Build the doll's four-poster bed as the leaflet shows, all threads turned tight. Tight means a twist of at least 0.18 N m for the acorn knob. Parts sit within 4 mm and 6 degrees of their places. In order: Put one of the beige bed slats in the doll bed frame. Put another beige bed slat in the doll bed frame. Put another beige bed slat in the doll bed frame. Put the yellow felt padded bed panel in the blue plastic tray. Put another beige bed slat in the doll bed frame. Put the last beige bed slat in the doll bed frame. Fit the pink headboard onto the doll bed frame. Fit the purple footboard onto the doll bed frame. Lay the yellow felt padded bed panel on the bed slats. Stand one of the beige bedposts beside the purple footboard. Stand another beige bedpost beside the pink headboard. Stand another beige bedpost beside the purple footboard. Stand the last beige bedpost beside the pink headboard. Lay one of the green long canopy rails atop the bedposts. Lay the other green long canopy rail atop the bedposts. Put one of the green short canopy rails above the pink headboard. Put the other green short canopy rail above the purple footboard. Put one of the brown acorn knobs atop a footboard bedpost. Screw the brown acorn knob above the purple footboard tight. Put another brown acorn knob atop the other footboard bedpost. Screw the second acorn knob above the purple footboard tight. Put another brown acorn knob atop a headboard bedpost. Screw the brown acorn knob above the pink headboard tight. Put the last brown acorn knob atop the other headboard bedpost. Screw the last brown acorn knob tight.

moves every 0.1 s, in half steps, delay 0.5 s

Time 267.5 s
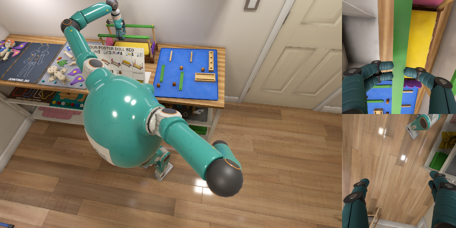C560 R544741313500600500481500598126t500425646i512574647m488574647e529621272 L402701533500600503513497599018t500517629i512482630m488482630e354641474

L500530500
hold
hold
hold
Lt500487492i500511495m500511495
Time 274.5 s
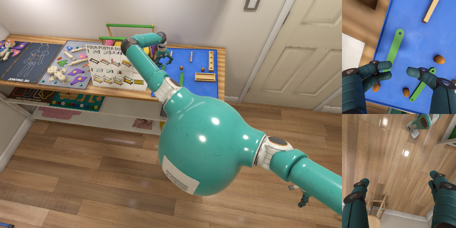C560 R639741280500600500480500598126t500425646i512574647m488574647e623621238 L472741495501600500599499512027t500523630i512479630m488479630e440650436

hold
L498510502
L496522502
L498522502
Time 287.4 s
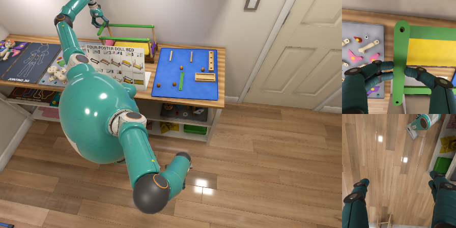C560 R504741300500600500497500600126t500425646i512574647m488574647e482621262 L358698561502600500599498487018t500518629i512483630m488483630e338643489

hold
L500500500
hold
hold
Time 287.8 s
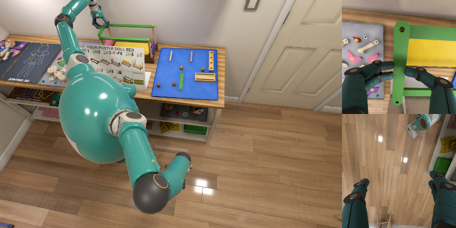C560 R504741300500600500497500600126t500425646i512574647m488574647e482621262 L358700561502600500599498487018t500518629i512483630m488483630e338644489

L500512500
L500524500
L500520500
L500506500
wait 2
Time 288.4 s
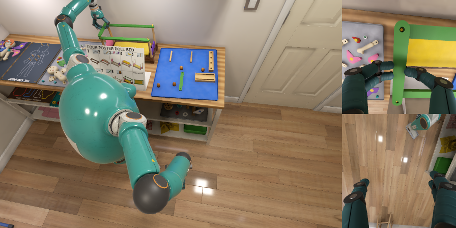C560 R504741300500600500497500600126t500425646i512574647m488574647e482621262 L358700561502600500599498487018t500518629i512483630m488483630e338644489

Lt500487493i500511495m500512494
L500500500t500495498i500504499m500504498
L500498500t500501500i500499500m500499500
L502494499t500502500i500498500m500498500
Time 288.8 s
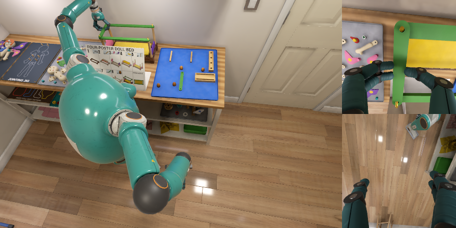C560 R504741300500600500497500600126t500425646i512574647m488574647e482621262 L358703561502600500599498486018t500519629i512483630m488483630e338645489

L506474498t500503500i500497500m500497500
L516452497t500504500i500496500m500496500
L545448491t500506500i500494500m500494500
L581460484
L606478478t500503500
L620492474
L623498471500498500500
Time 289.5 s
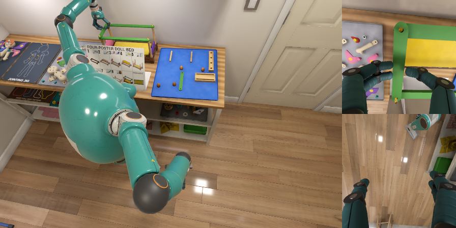C560 R504741300500600500497500600126t500425646i512574647m488574647e482621262 L360698561502600500599498486024t500522629i512480630m488480630e338643489

L625498471500498500500
L622498467
L620500462
L618500456500498500500
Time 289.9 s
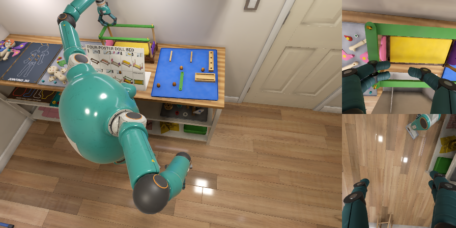C560 R504741300500600500497500600126t500425646i512574647m488574647e482621262 L381692557502600500599498487034t500526629i512476630m488475630e344644492

L617500450e564504512
L616498448
L614498447500500500500
L613502445
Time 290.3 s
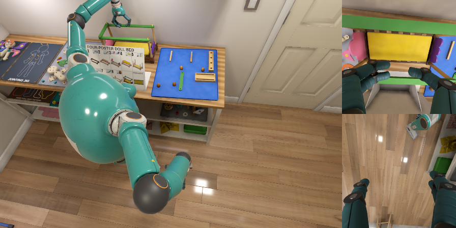C560 R504741300500600500497500600126t500425646i512574647m488574647e482621262 L408692549502600500599498487034t500526629i512475630m488475630e356647496

L612502441
L608506434498498501500
L601514428
L598524424
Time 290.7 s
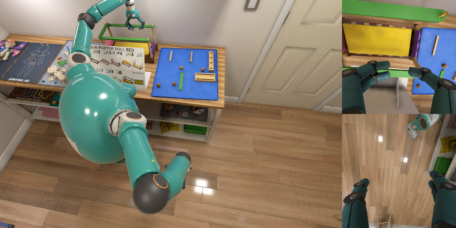C560 R504741300500600500497500600126t500425646i512574647m488574647e482621262 L434692538502600500599498488034t500526629i512475630m488475630e372648498

L596530423
L591534422500500500500
L588538419
L587538415500498500500
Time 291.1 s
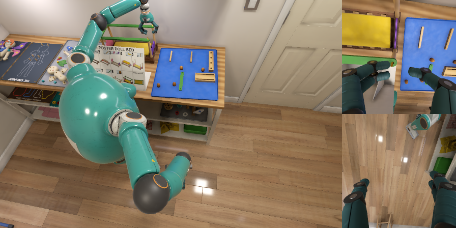C560 R504741300500600500497500600126t500425646i512574647m488574647e482621262 L457693524501600499599499489034t500526629i512475630m488475630e389650497

L584538412
L580538411
L575542410
L568548415500500500500
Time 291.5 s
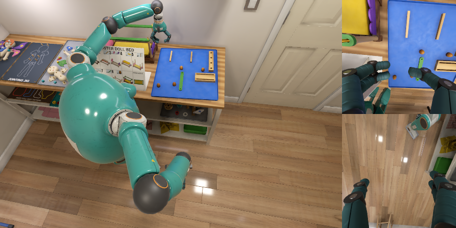C560 R504741300500600500497500600126t500425646i512574647m488574647e482621262 L478701507500600500599499489034t500526629i512475630m488475630e405654492

L560558421
L545582441500498500500
L530604462
L515618481
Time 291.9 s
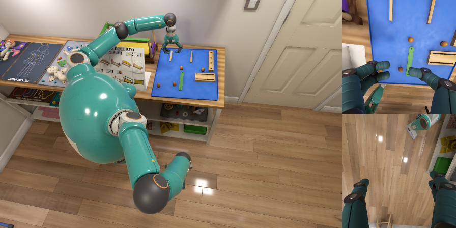C560 R504741300500600500497500600126t500425646i512574647m488574647e482621262 L495709488500600500600500490034t500526629i512475630m488475630e421658484

L507616494
L502598499
L500570500
L500538500
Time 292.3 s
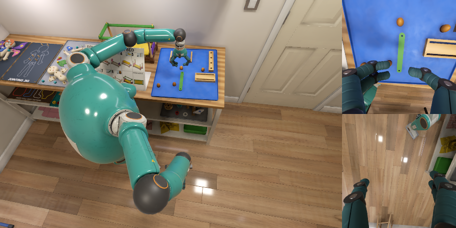C560 R504741300500600500497500600126t500425646i512574647m488574647e482621262 L506727475499600500600501491034t500526629i512475630m488475630e431666474

hold
hold
hold
hold
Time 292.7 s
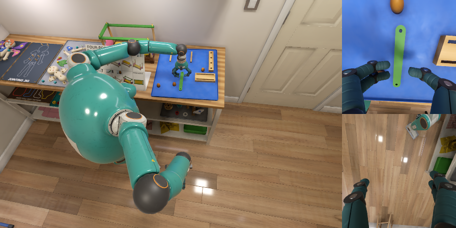C560 R504741300500600500497500600126t500425646i512574647m488574647e482621262 L506748474500600500600500491034t500526629i512475630m488475630e433677470

Lt500497500i500503500m500503500
Lt500495499i500503499m500503499
Lt500497500i500502500m500503500
Lt500495499i500503499m500503499
Lt500500501i500500501m500500501
Lt500497499i500504499m500503499
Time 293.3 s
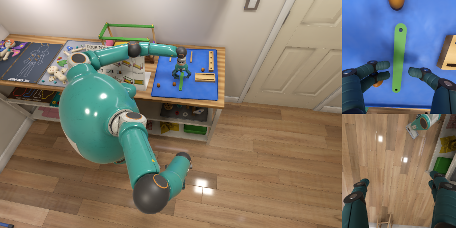C560 R504741300500600500497500600126t500425646i512574647m488574647e482621262 L506749474500600500600500491033t500526629i512476630m488475630e433677469

Lt500502501i500499501m500499501
hold
hold
L499516498i500499500
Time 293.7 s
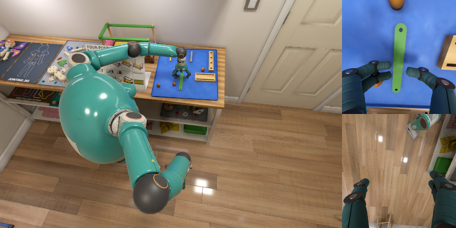C560 R504741300500600500497500600126t500425646i512574647m488574647e482621262 L506749474500600500600500491025t500521629i512479630m488479630e433677469

L498534494500502500500
L496540493
L498532494
L499518498
L500506500
hold
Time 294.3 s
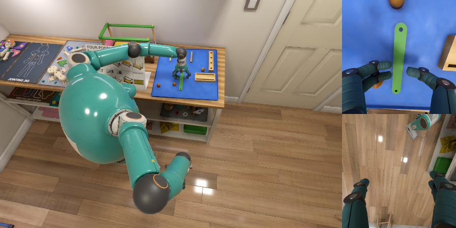C560 R504741300500600500497500600126t500425646i512574647m488574647e482621262 L506754473500600500600500490028t500523630i512478631m488478631e433679468

hold
Lt500495500i500505500m500505500
hold
Lt500495500
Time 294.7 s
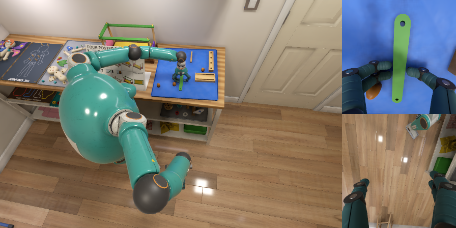C560 R504741300500600500497500600126t500425646i512574647m488574647e482621262 L506757473500600500599500490028t500523630i512478630m488478630e433681467

Lt500501500i500502500m500500501
Lt500495497i500505498m500505498
Lt500488493i500510495m500511495
Lt500482489i500514492m500515492
Lt500484490
Lt500483490i500515493m500515493
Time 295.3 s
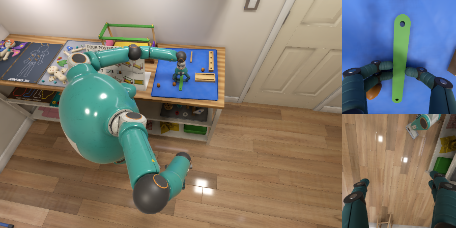C560 R504741300500600500497500600126t500425646i512574647m488574647e482621262 L506757473500600500599500490021t500520630i512482631m488481631e433681467

hold
hold
Lm500515492
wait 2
L500496500
L500488500
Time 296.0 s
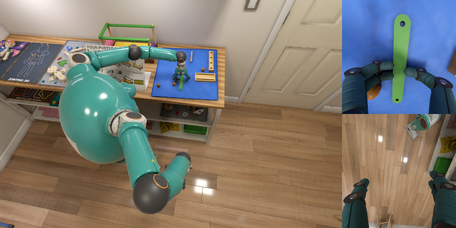C560 R504741300500600500497500600126t500425646i512574647m488574647e482621262 L506757473500600500599500490018t500518629i512483630m488483630e433681467

L501464502
L499438502
L497412509
L492398521
L486404542
L477422561500502500500
L467442583
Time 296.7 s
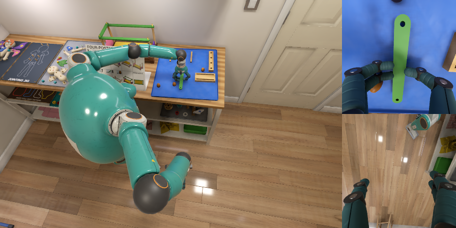C560 R504741300500600500497500600126t500425646i512574647m488574647e482621262 L506749473500600500599500490018t500518629i512483630m488483630e432678470

L456452597
L449456601
L444456598
L441454595500502500500
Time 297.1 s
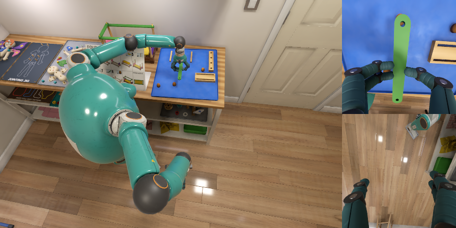C560 R504741300500600500497500600126t500425646i512574647m488574647e482621262 L502728484501600500599499489018t500518629i512483630m488483630e428667477

L438452592
L433450589
L430450586
L426450581500502500500
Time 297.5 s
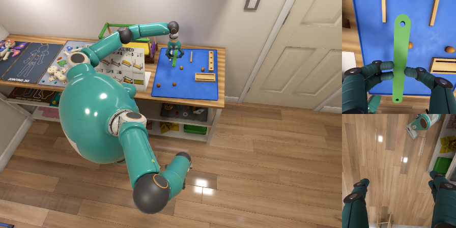C560 R504741300500600500497500600126t500425646i512574647m488574647e482621262 L492719503500600500599500489018t500518629i512483630m488483630e419661485

L421450578
L418450575
L415452572
L413462564502502499500
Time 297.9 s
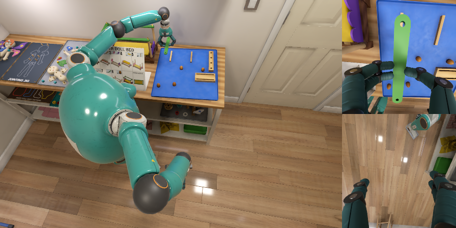C560 R504741300500600500497500600126t500425646i512574647m488574647e482621262 L477709522501600500599499488018t500518629i512483630m488483630e409655491

L417474556
L436492542500500500500
L460506527
L483510512
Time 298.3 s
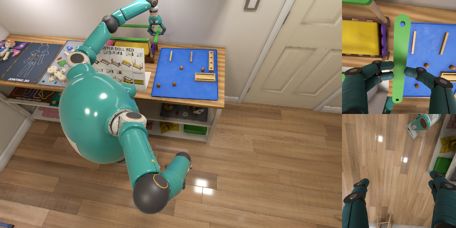C560 R504741300500600500497500600126t500425646i512574647m488574647e482621262 L459698538501600499599499488018t500518629i512483630m488483630e400650494

hold
hold
hold
L515502495
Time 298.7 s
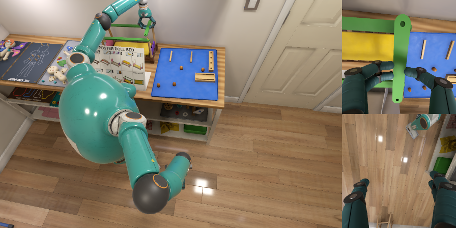C560 R504741300500600500497500600126t500425646i512574647m488574647e482621262 L445695548502600500599498487018t500518629i512483630m488483630e391648496

L531504491499500498500
L529508491
L517510495501500498500
hold
hold
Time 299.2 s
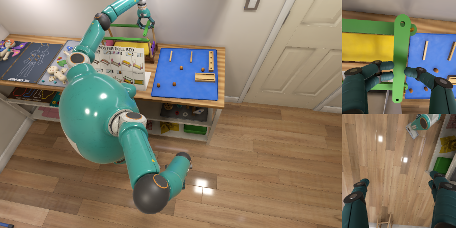C560 R504741300500600500497500600126t500425646i512574647m488574647e482621262 L445696548501600500599499487018t500518629i512483630m488483630e392648496

hold
hold
L500502500
L501504502
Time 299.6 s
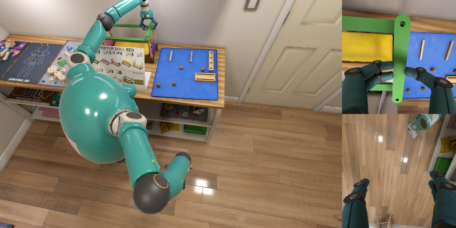C560 R504741300500600500497500600126t500425646i512574647m488574647e482621262 L450698546503600500599497487018t500518629i512483630m488483630e394649496

L501508502
L500508500
L500508500
L500506500
L500508500
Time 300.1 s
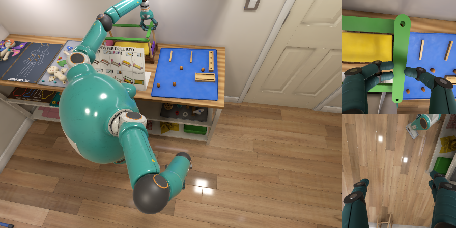C560 R504741300500600500497500600126t500425646i512574647m488574647e482621262 L450698547503600500599497487018t500518629i512483630m488483630e394649496

hold
hold
hold
L500512500
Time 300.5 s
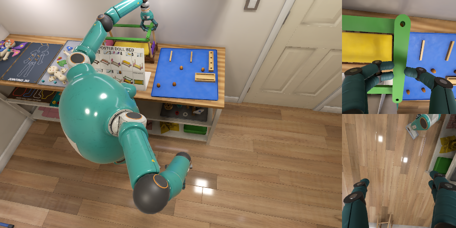C560 R504741300500600500497500600126t500425646i512574647m488574647e482621262 L450699547503600500599497487018t500518629i512483630m488483630e394650496

L500522500
L500520500
hold
hold
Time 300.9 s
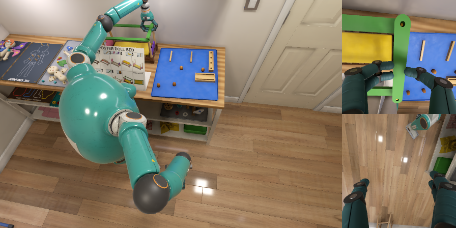C560 R504741300500600500497500600126t500425646i512574647m488574647e482621262 L450700547503600500599497487018t500518629i512483630m488483630e394651496

Lt500486492i500511495m500511495
Lt500490499i500505501m500506501
Lt500508514i500487515m500487515
Lt500539520i500459519m500459519
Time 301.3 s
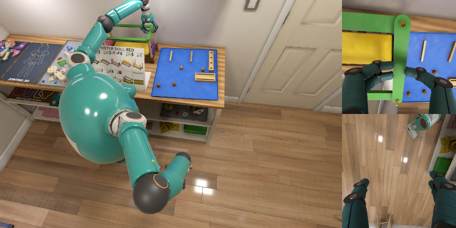C560 R504741300500600500497500600126t500425646i512574647m488574647e482621262 L450703547503600500599497487018t500518629i512483630m488483630e394652496

L500506500t500553514i500447513m500448513
Li500459503
Lt500527497i500479498m500479498
Lt500512497i500490497m500490497
hold
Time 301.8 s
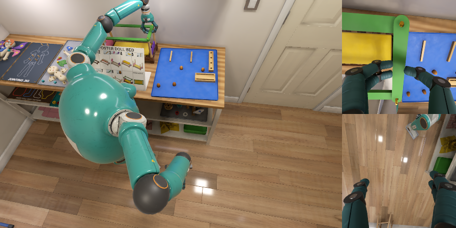C560 R504741300500600500497500600126t500425646i512574647m488574647e482621262 L450704547503600500599497487039t500527642i512471644m488471644e394652496

L500496500t500497499i500502499m500501499
L500472500t500489500i500512500m500511500
L500446500t500488500m500512500
L500432500t500489500i500511500m500511500
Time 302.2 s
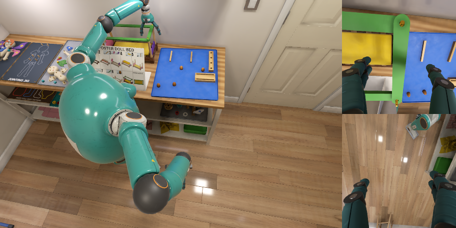C560 R504741300500600500497500600126t500425646i512574647m488574647e482621262 L450704547503600500599497487126t500574646i512430647m488430648e394652496

L499434498t500492499i500511499m500510499
L500458500i500511500m500511500
L498486501t500495500i500511500m500511500
Lt500494500i500512500m500512500
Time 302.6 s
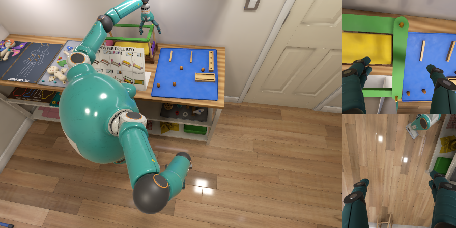C560 R504741300500600500497500600126t500425646i512574647m488574647e482621262 L450698547503600500599497487111t500565646i512437647m488437647e394649496

L500500500t500492500i500512500m500512500
Lt500491500i500512500m500512500
Lt500491500i500512500m500512500 B501499494
Lt500491500i500512500m500512500 B504497483
